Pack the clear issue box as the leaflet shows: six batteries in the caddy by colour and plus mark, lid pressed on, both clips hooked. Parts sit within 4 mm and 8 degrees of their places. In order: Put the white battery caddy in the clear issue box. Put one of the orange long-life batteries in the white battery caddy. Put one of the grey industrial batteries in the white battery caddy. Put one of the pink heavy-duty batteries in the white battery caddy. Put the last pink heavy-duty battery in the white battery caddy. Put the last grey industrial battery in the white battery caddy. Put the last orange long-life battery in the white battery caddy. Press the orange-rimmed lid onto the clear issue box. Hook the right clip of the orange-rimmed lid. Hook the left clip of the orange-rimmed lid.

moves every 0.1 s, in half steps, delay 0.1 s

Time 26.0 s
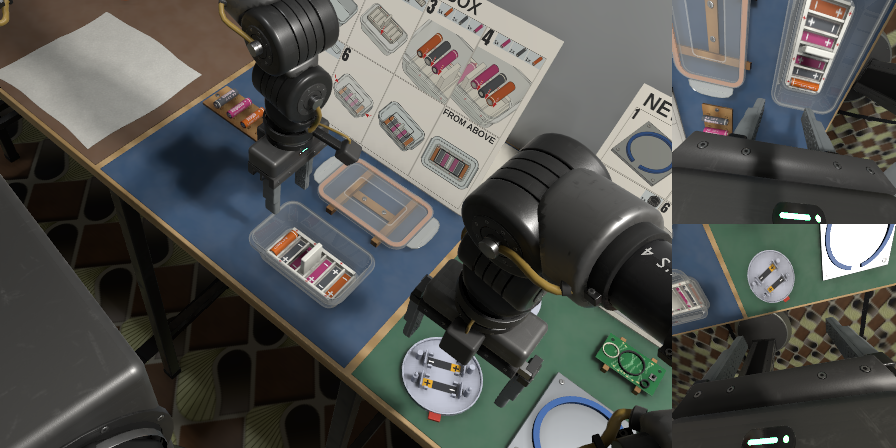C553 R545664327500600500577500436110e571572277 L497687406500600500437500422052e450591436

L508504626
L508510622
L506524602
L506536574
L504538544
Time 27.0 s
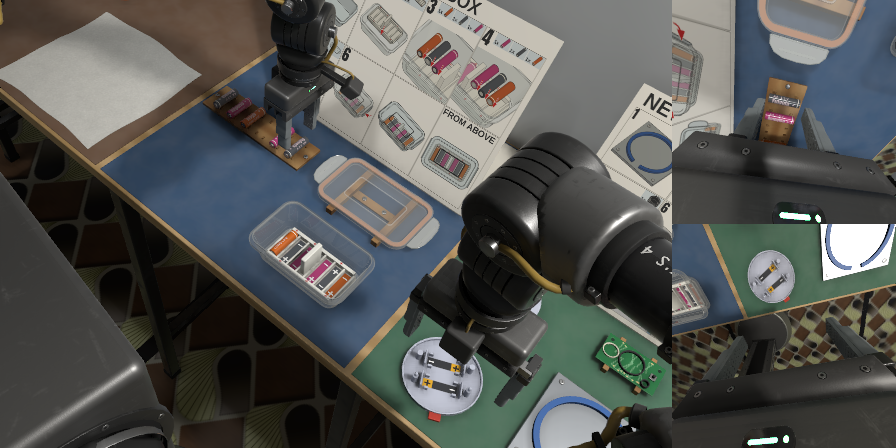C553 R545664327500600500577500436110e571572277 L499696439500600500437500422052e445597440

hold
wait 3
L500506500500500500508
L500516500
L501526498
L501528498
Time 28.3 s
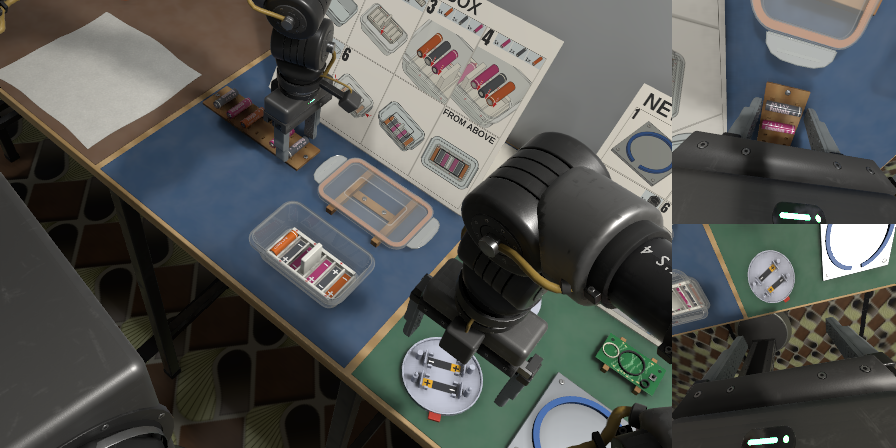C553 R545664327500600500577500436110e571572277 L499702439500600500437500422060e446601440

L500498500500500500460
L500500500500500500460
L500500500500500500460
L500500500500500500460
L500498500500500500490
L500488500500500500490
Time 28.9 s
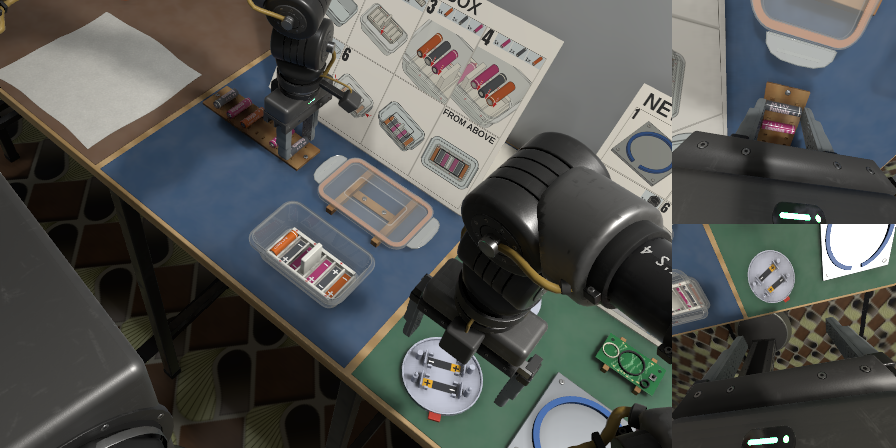C553 R545664327500600500577500436110e571572277 L499702439500600500437500422049e446601440

L501472498500500500490
L500448494e496456499
L500432483e494446498
L500432458
L499448430
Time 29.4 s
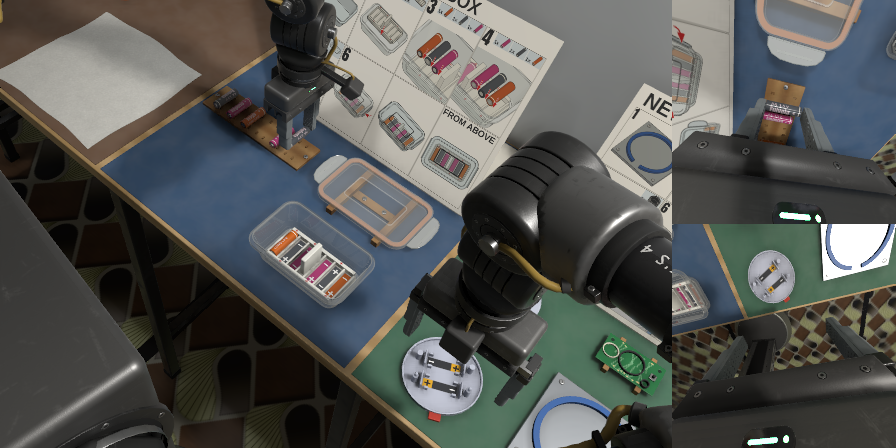C553 R545664327500600500577500436110e571572277 L499691437500600500437500422049e445592440

L501472403500502500500
L500490386
L500500375
L500500373
L500500379
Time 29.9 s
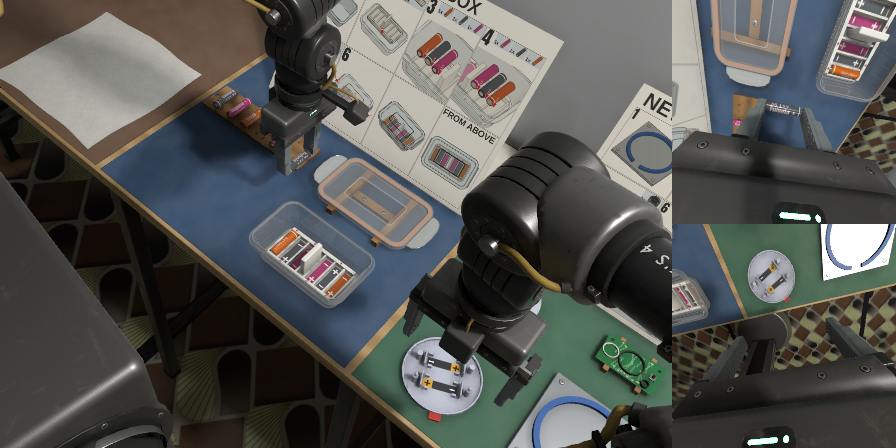C553 R545664327500600500577500436110e571572277 L500687411500600500436501423049e452590435

L501502388
L499508413
L499514438
L499516466
L499516485
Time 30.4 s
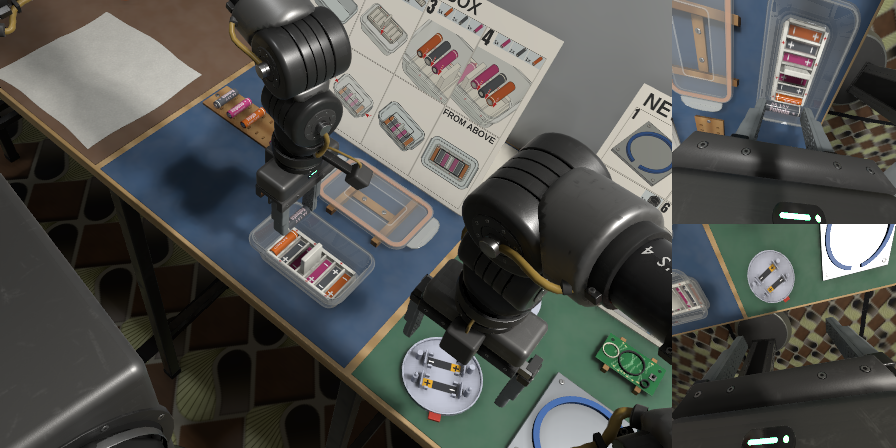C553 R546664327500600500577500436110e571572277 L500688389500600500436500423049e462593427

L499510496
hold
L500500500
hold
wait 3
L500508500499498502500
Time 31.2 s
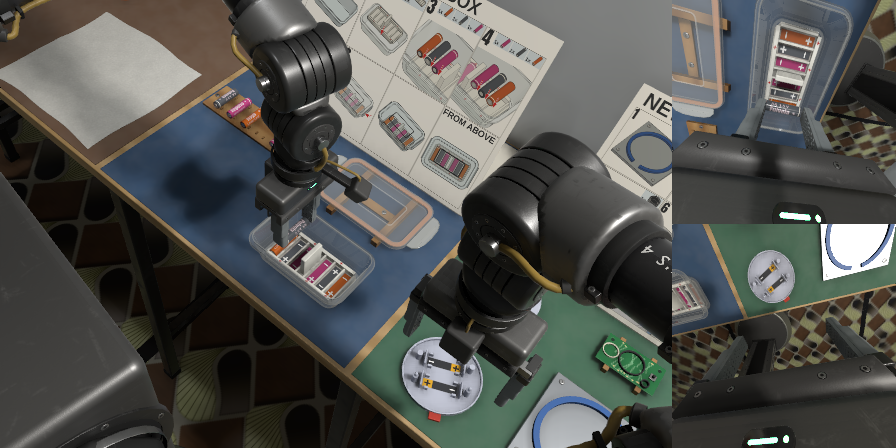C553 R545664327500600500577500436110e571572277 L500690388500600500436500423049e462594427

L498520499496496505500
L498532499493498508500
L499538502488500509500
L499536502491500507500
L499532502492500504500
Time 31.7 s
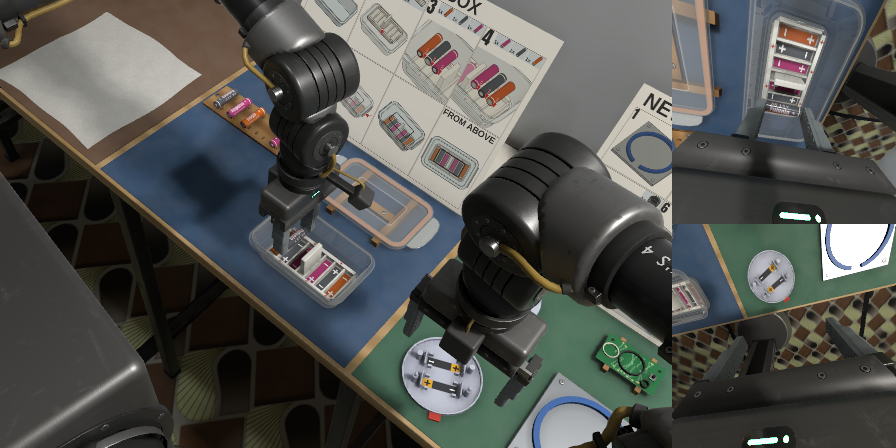C553 R546664327500600500577500436110e571572277 L500697388494600494438491422049e463600427

L500520500
L502512501
L502508501505500498500
L500508500509500493500
L498508499512500489500
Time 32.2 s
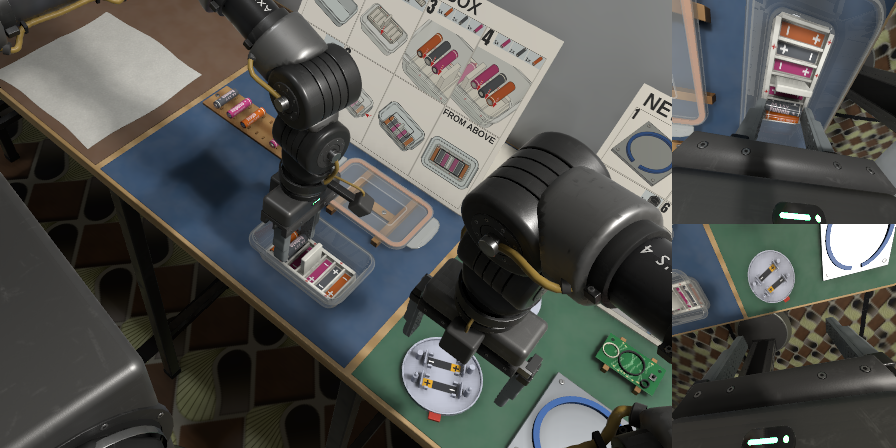C553 R545664327500600500577500436110e571572277 L500701388496600495437493422049e463603427

L496506499510500491500
L498504499506500494500
hold
hold
hold
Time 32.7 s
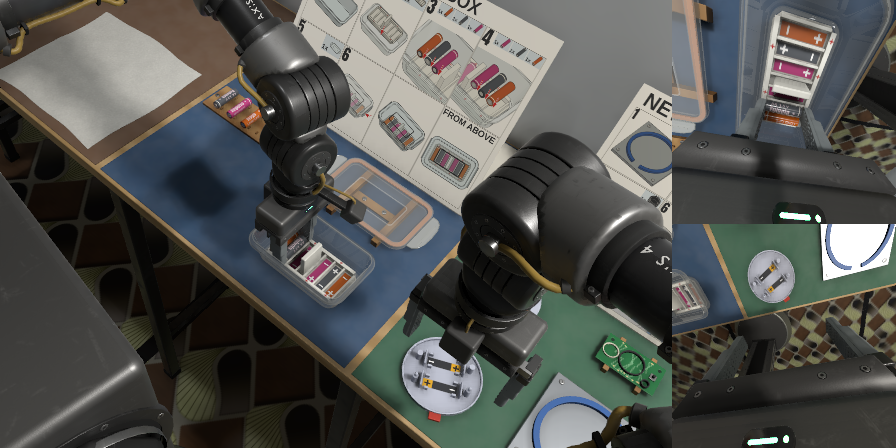C553 R545664327500600500577500436110e571572277 L500702388500600500437500422049e463603427

L498500499500500500510
L498500499500500500503e503490497
L500492500e502486494
L500480500e501480496
L498458499e495472502
L499430502
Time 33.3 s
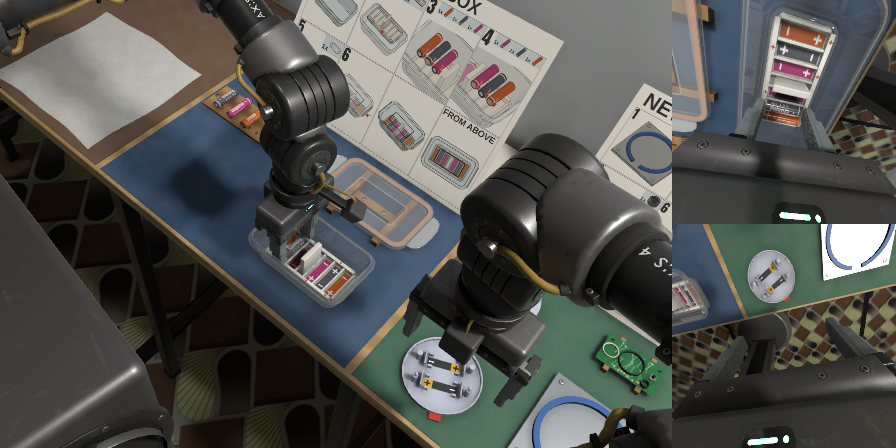C553 R546664327500600500577500436110e571572277 L500700388500600500437500422052e463599427

L492434516
L486448540
L475472572
L467490599
L458498619
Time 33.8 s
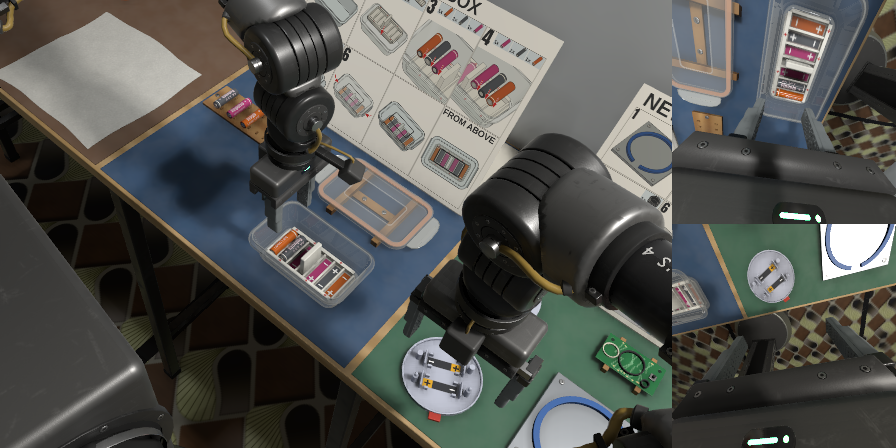C553 R546664327500600500577500436110e571572277 L496687397500600500437500422052e453591435

L456500624
L455498626502500501500
L456500624e422494540
L459500623e427494533
L458500625e433494527
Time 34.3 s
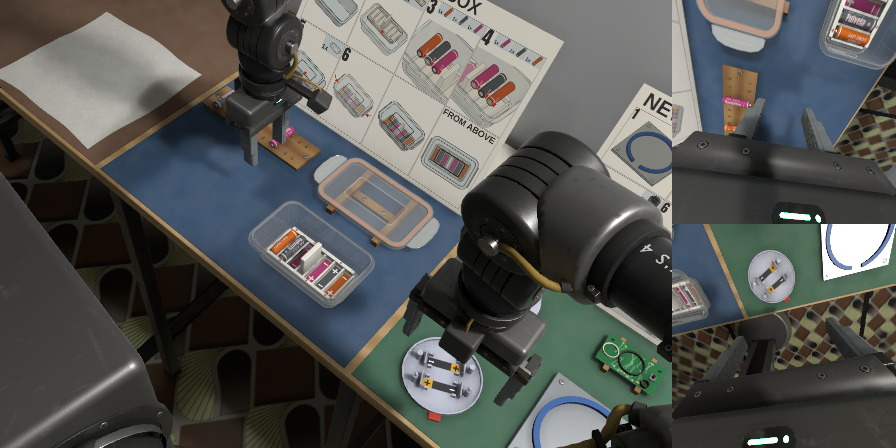C553 R545664327500600500577500436110e571572277 L485687428500600500437500422052e432590446

L456504624e439498523
L457510621
L465522600
L475534570
L485538541
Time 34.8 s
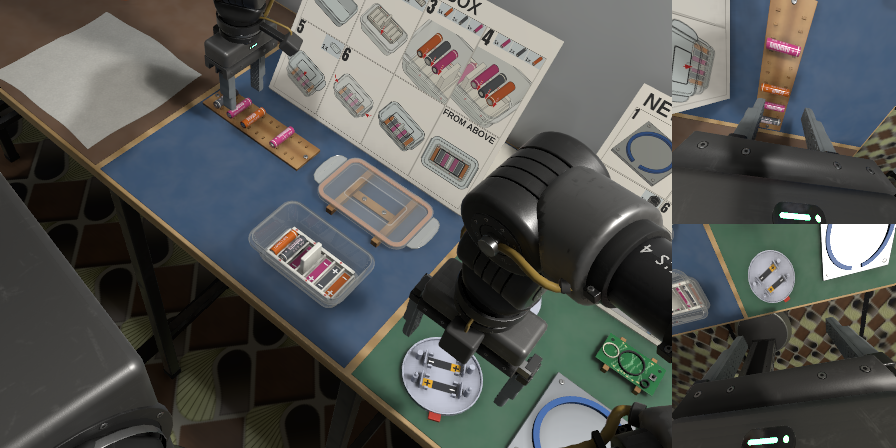C553 R545664327500600500577500436110e571572277 L475690456500600500437500422052e421592450

L493532521
L497518508
hold
L500500500500502500500
hold
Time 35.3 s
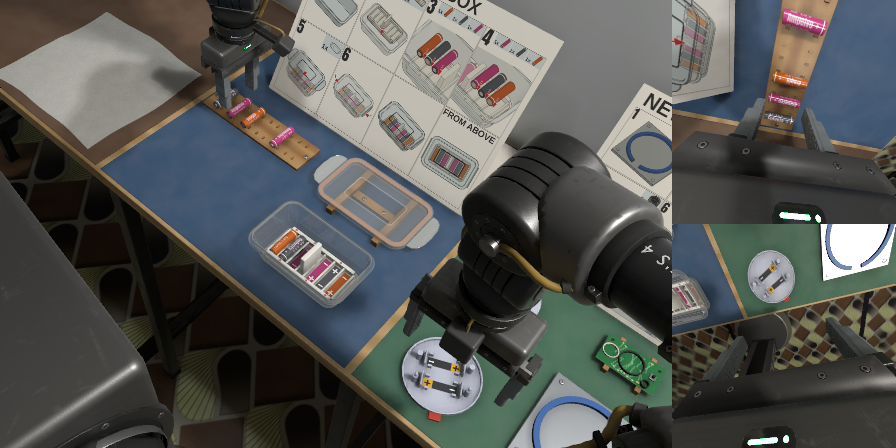C553 R545664327500600500577500436110e571572277 L474696460500600500437500422052e421595450

L500500500500500500500
hold
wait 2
L500508500500500500508
L502516501500502500500
L502524501
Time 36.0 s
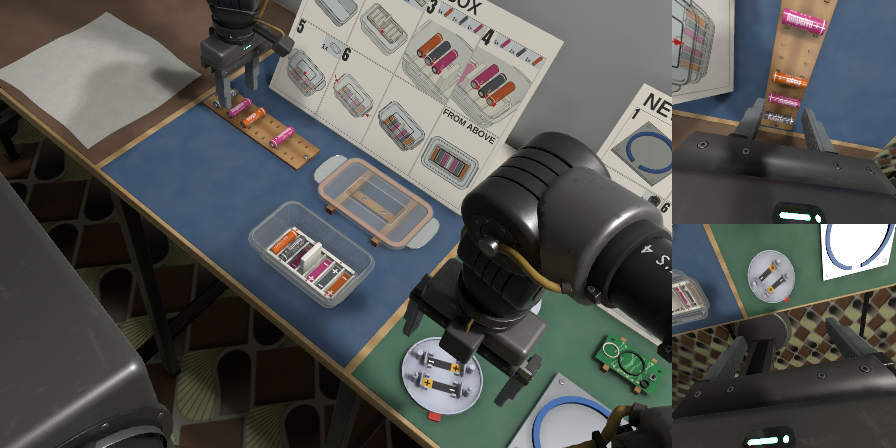C553 R545664327500600500577500436110e571572277 L474697460500600500437500422053e422596450

L500528500
L500524500
L500516500
hold
hold
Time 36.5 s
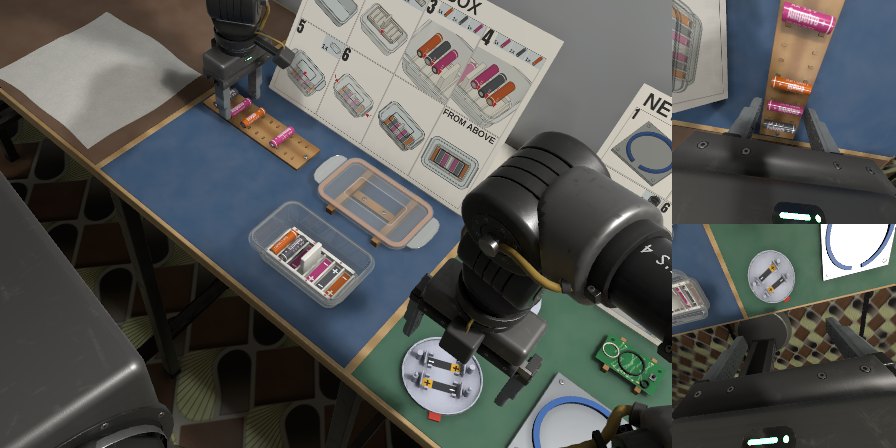C553 R545664327500600500577500436110e571572277 L474702460500600500436500423060e423599450

hold
L500500500500500500460
L500500500500500500460
L500500500500500500460
L500498500500500500490
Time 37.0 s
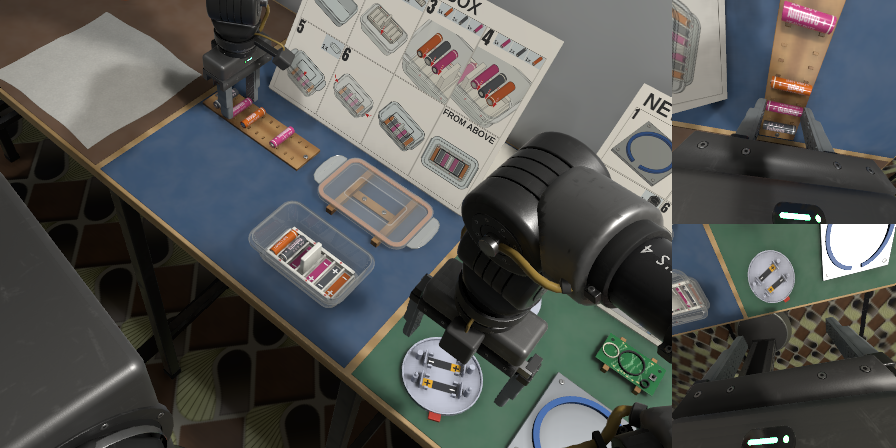C553 R545664327500600500577500436110e571572277 L474702460500600500436500423049e423599450

L500492500500500500490
L500480500500500500490
L502458494
L505434487
L512428466
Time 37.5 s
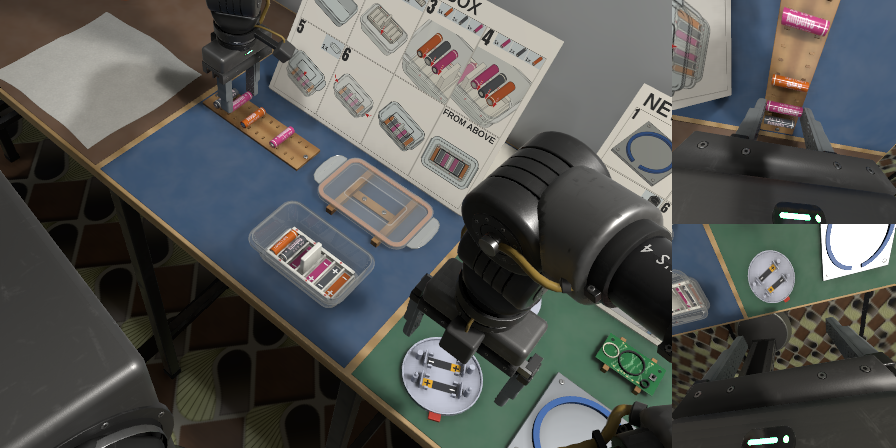C553 R545664327500600500577500436110e571572277 L474695459500600500436500423049e422595450

L522440438
L534466410
L542486394e546486482
L544498382e559490476
L545500378
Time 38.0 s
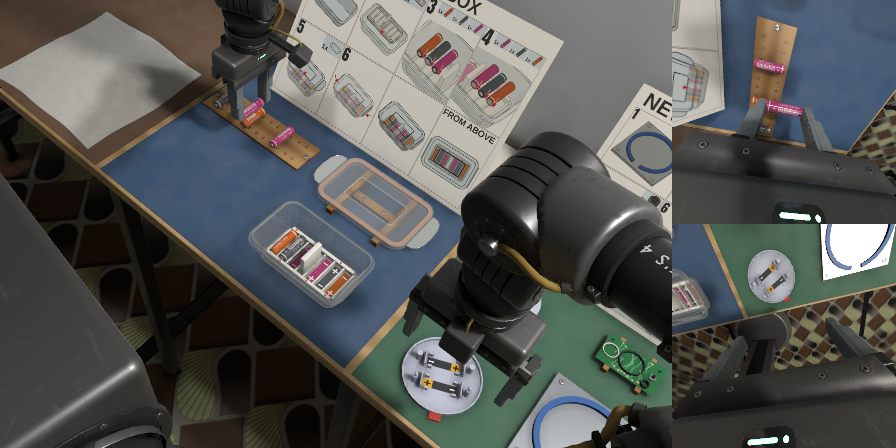C553 R545664327500600500577500436110e571572277 L483687438500600501436500423049e430589447

L545500380
L545500378
L545500380
L545500378
L544500382
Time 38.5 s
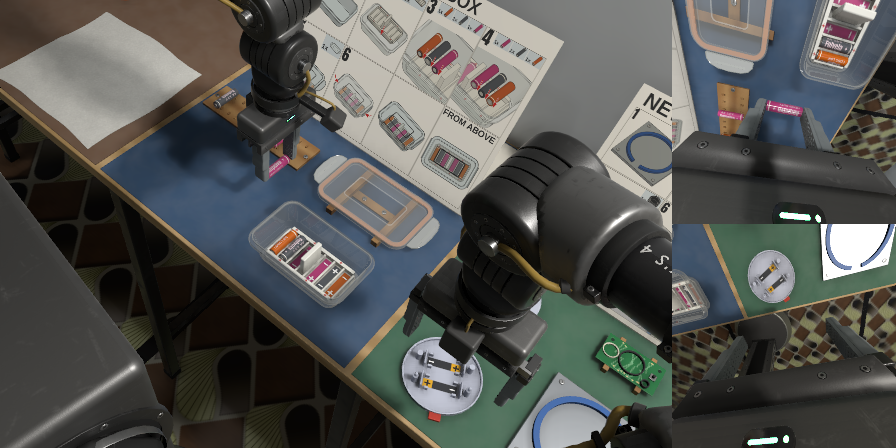C553 R545664327500600500577500436110e571572277 L494687408500600500436500423049e449590437

L543500386
L538502399
L529510423
L517516451
L509518475
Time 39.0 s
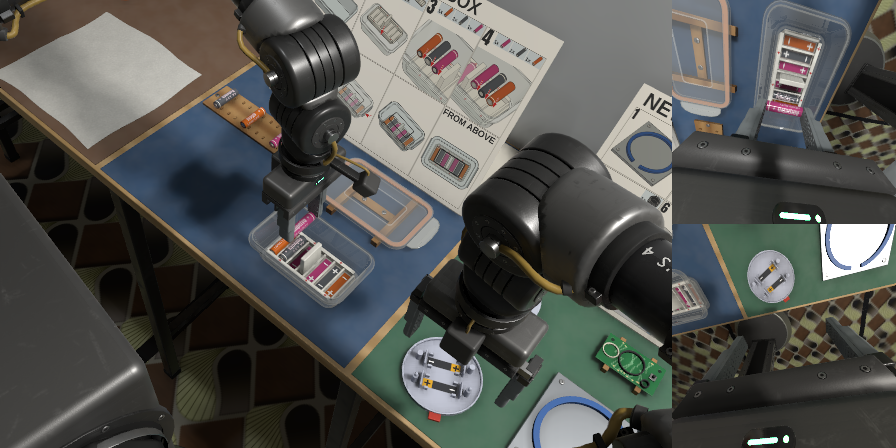C553 R546664327500600500577500436110e571572277 L503688386500600500436500423049e464593425

L503514491
hold
hold
L500498500500498500500
hold
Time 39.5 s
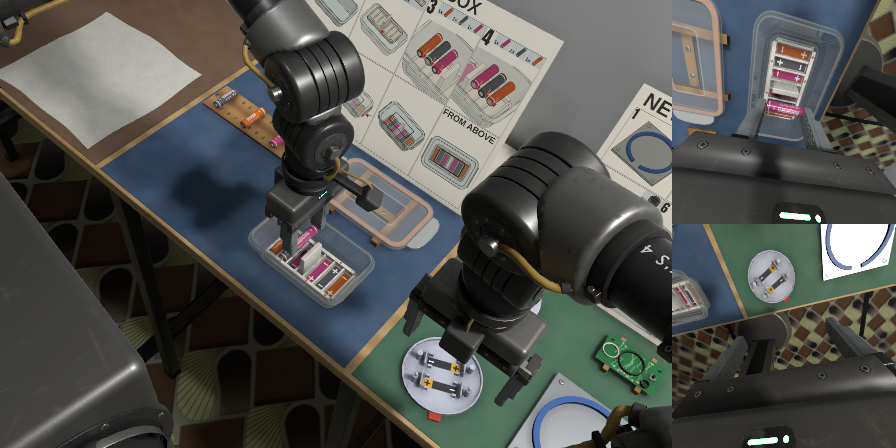C553 R545664327500600500577500436110e571572277 L504690385500600500437500423049e465594424

hold
hold
hold
L499510502503500497500e504498495
L499520502506500496500
L499532502507500492500
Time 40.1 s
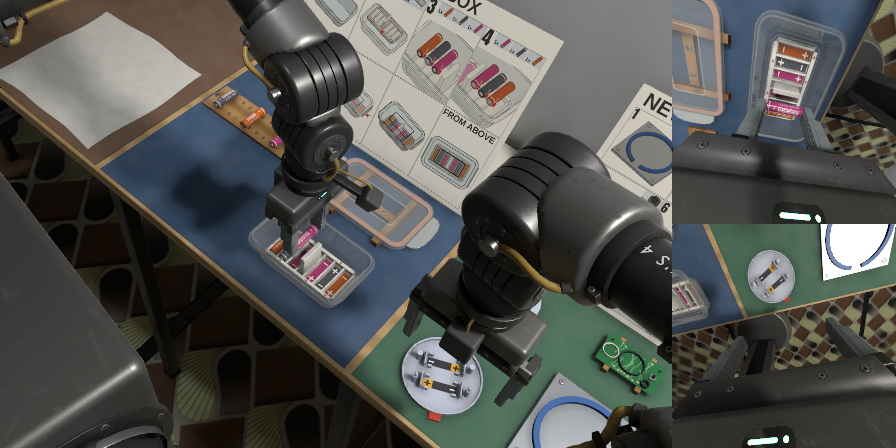C553 R545664327500600500577500436110e571572277 L504692385501600502437502422049e466594423

L498536499509500493500
L498536499509500493500
L500530500506500494500
L499522497504500495500
L499514497
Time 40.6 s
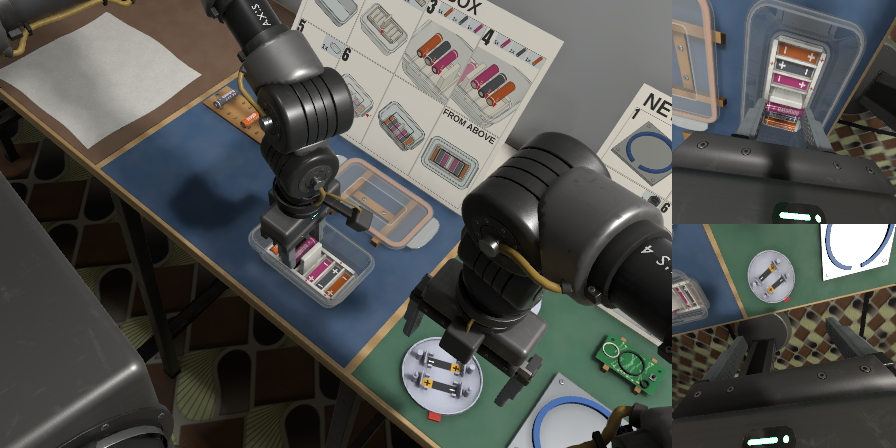C553 R545664327500600500577500436110e571572277 L503700385506599508437510423049e468600422

L498508499497500503500
L500508500491500507500
L500508500488500511500
L500506500488500509500
L499504502492500506500
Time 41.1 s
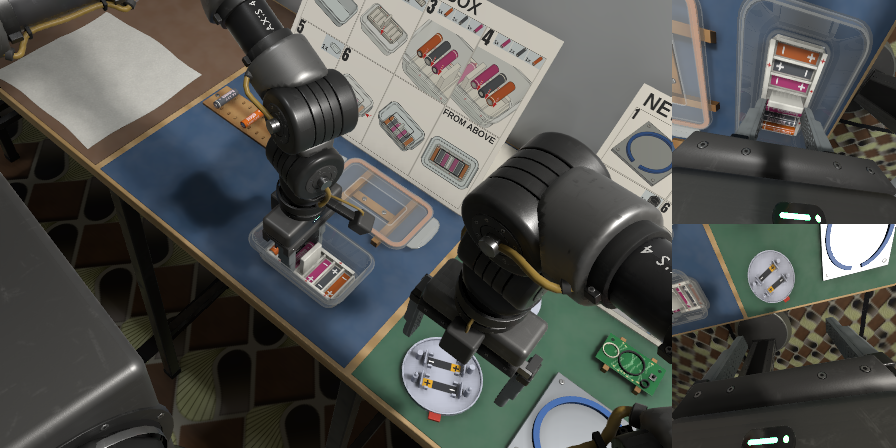C553 R545664327500600500577500436110e571572277 L503702385501600501437502422049e467602423

hold
hold
hold
L500500500500500500510
L500500500500500500503
L500492500
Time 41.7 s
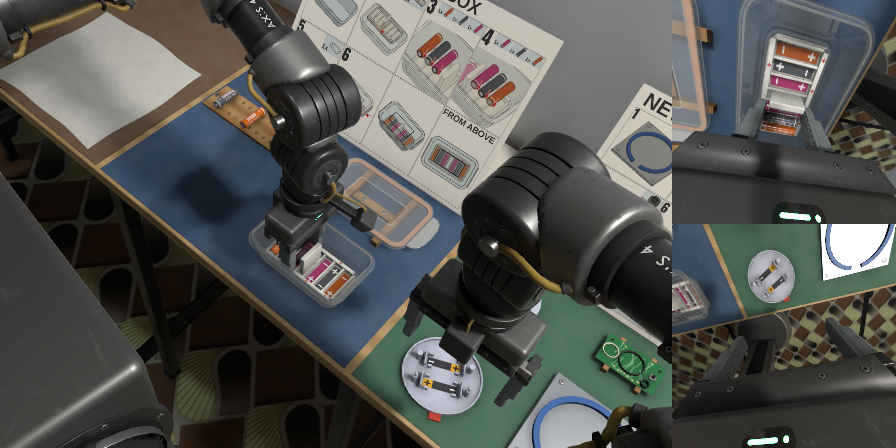C553 R545664327500600500577500436110e571572277 L503702385500600500437500422059e466603423

L500480500502500501500
L500458500
L498436499
L497432516
L493448538
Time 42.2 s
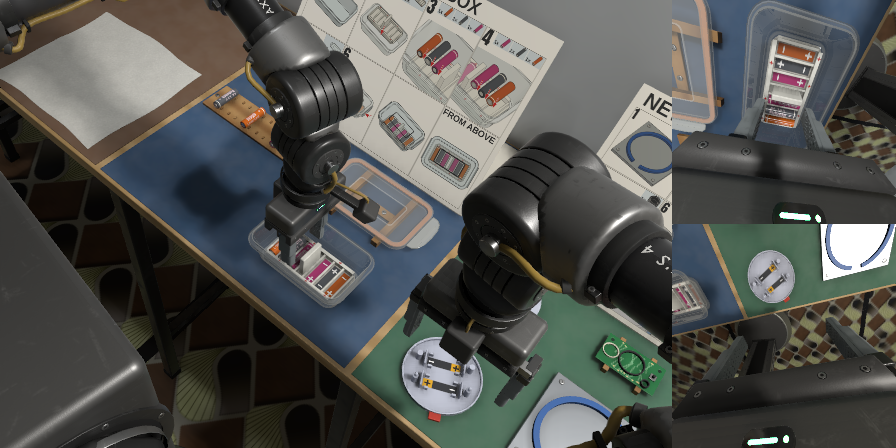C553 R546664327500600500577500436110e571572277 L503693385500600500437500422052e465595424

L489472568
L485488597
L482498617
L481500627
L478500628e438490544
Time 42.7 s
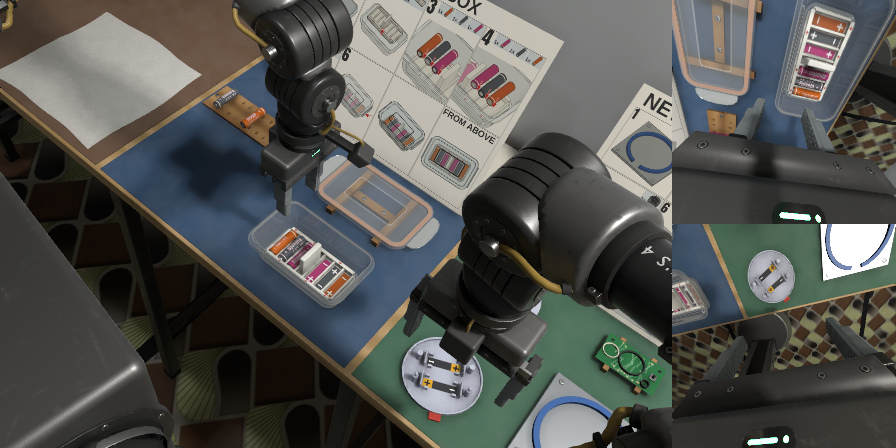C553 R545664327500600500577500436110e571572277 L500688406500600500437500422052e451591436

L479498624
L480504622
L482512617
L484524598
L491536569
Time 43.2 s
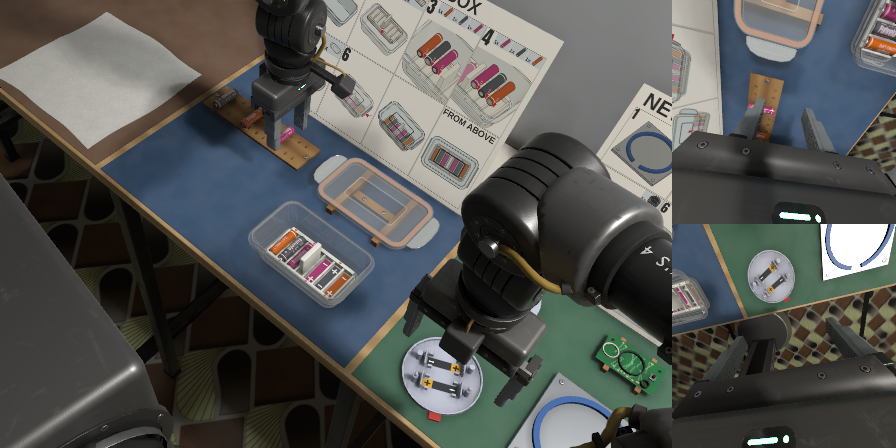C553 R545664327500600500577500436110e571572277 L495689437500600500437500422052e440592443

L492538540
L497528520
L499516508
hold
hold
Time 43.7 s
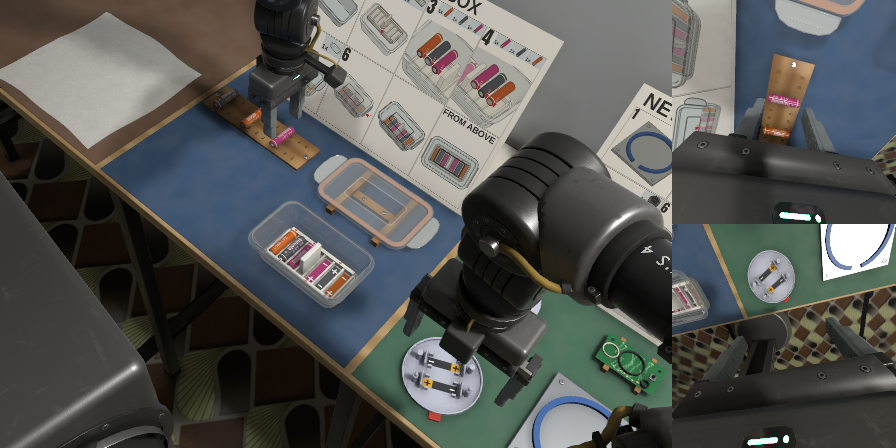C553 R545664327500600500577500436110e571572277 L493696444500600500437500422052e440596443

hold
hold
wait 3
L498508499500500500508
L498516499
L498526499
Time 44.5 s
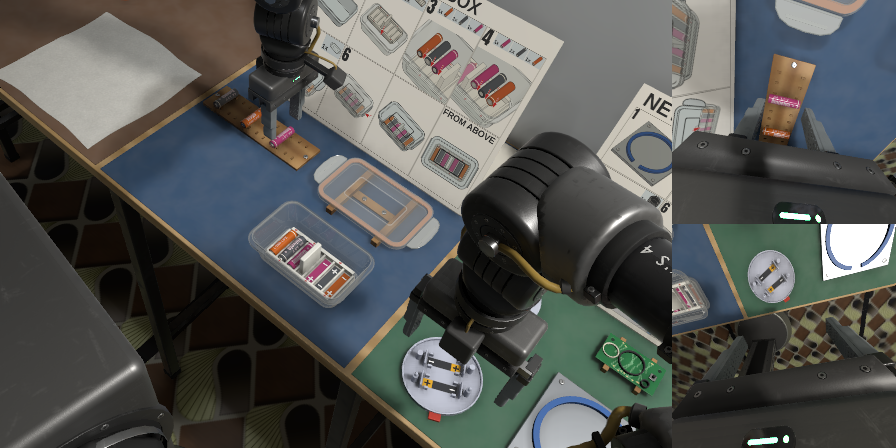C553 R545664327500600500577500436110e571572277 L493697444500600500437500422060e440597443

L501528498
L500524500
L500514500
L498506499
hold
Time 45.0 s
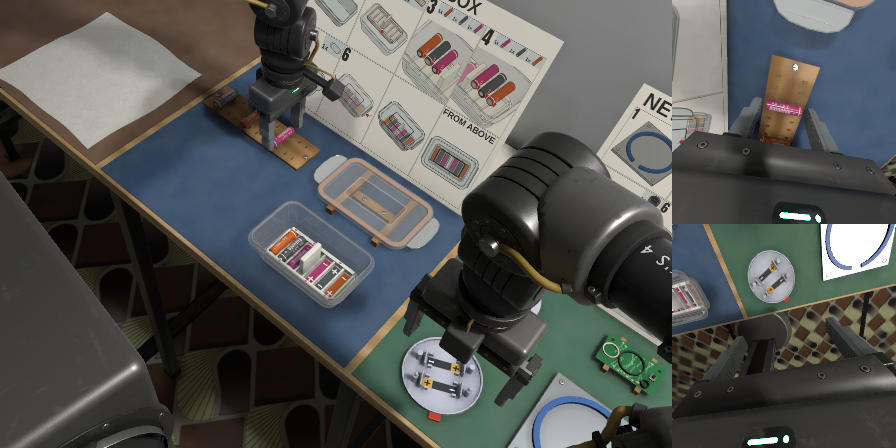C553 R545664327500600500577500436110e571572277 L493702444500600500437500422060e441600443

hold
L500500500
hold
L500500500500500500460
L500500500500500500460
L500500500500500500460
L500500500500500500460
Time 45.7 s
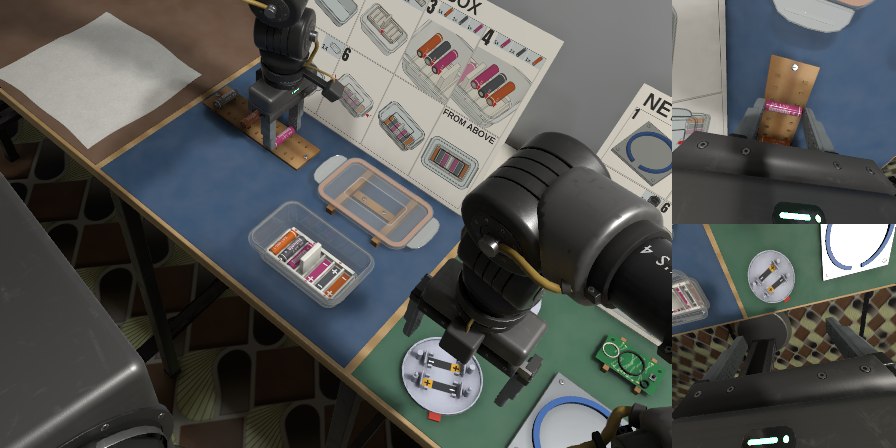C553 R545664327500600500577500436110e571572277 L493702444500600500437500422049e441600443

L500500500500500500490
L500500500500500500490
L500494500500500500490
L500482500
L499458496
L502434488
L509428469
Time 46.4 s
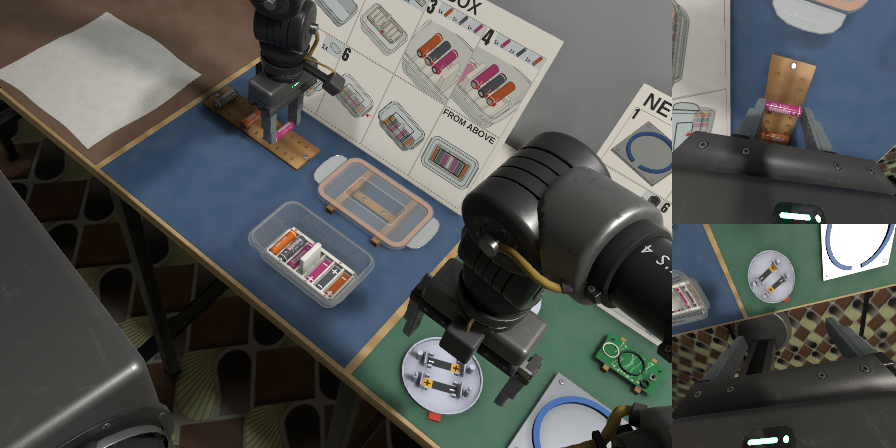C553 R545664327500600500577500436110e571572277 L493695443500600500437501422049e439595444

L515442440
L521464410
L528482391e544482471
L529496381
L531500375
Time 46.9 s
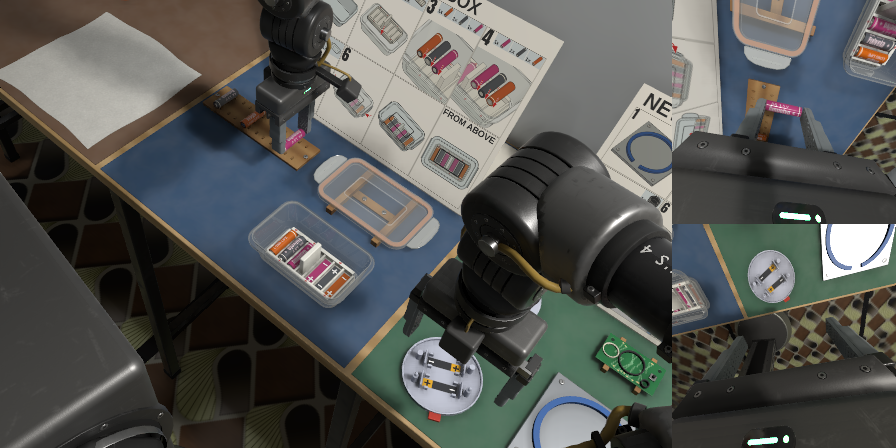C553 R545664327500600500577500436110e571572277 L499686422500600501437501422049e447589438

L529500375
L531500377
L529500381
L529500383
L523504398
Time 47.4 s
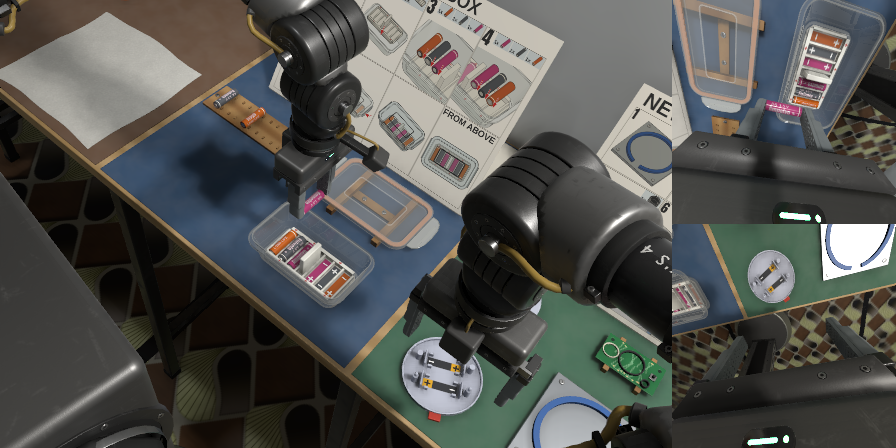C553 R545664327500600500577500436110e571572277 L507686392500600501437500422049e463591425

L519510422498500499500
L511516451
L505518474
L501514490
hold
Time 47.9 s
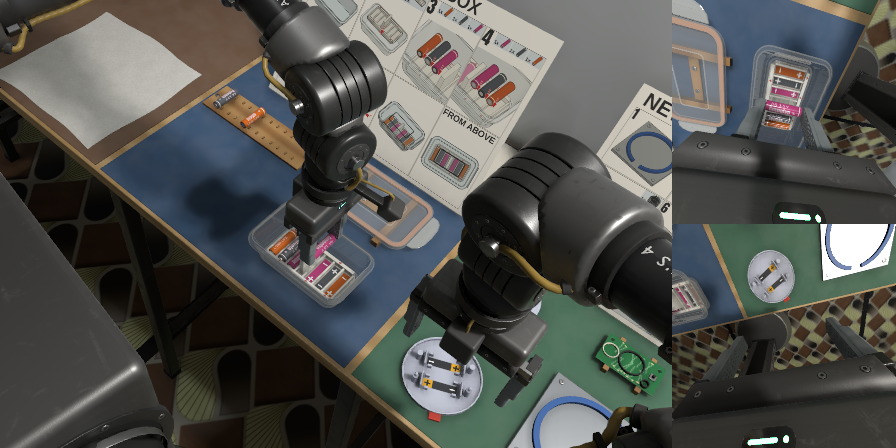C553 R545664327500600500577500436110e571572277 L510690380500600500437500422049e470595418

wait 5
L500500500
hold
hold
L500510500499498502500
L498520499496498505500
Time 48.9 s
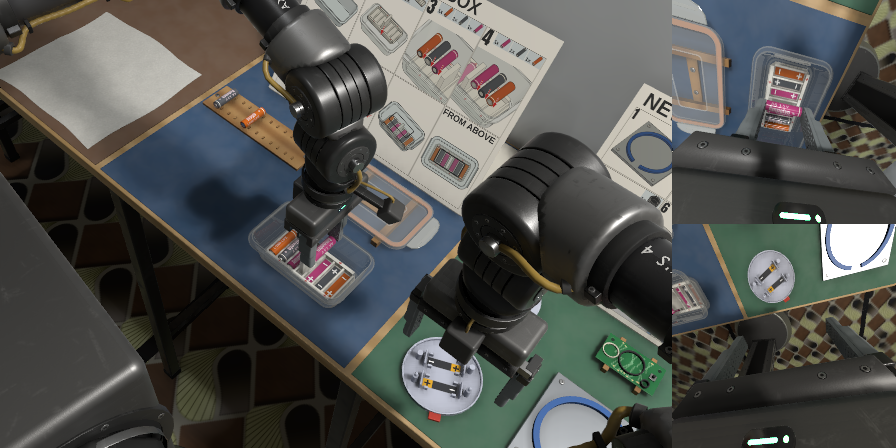C553 R545664327500600500577500436110e571572277 L510691380500600500437500422049e470595418

L498532499491498507500
L500538500489500507500
L500538500491500507500
L499530502494500504500
L500520500497500503500
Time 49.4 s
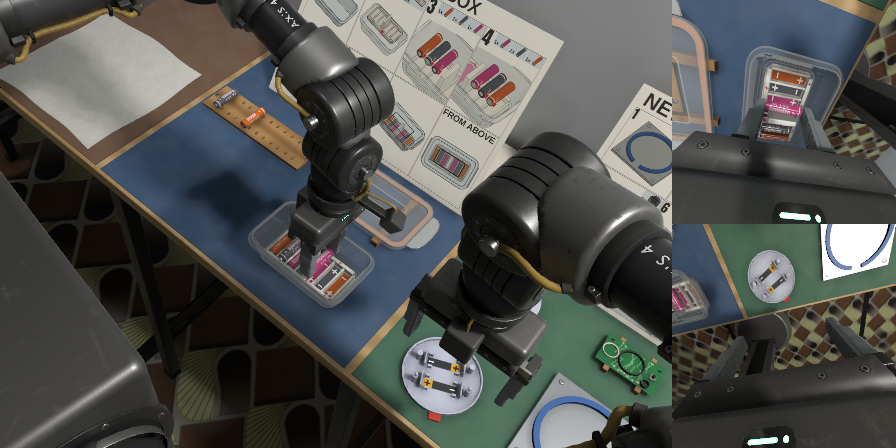C553 R545664327500600500577500436110e571572277 L510699380494600493438490422049e471603418

L502512501
L500508500503500497500
L500508500509500493500
L498508499512500489500
L499506497512500489500
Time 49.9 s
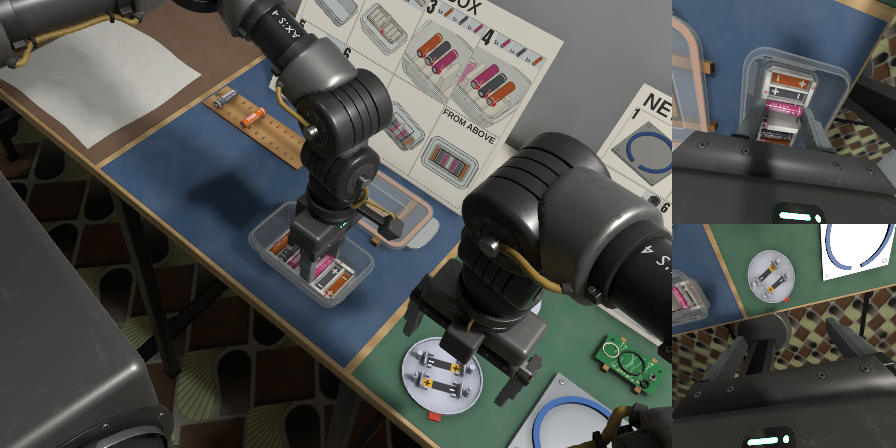C553 R545664327500600500577500436110e571572277 L510702380497600497438496422049e471604418

hold
L498502499
hold
hold
hold
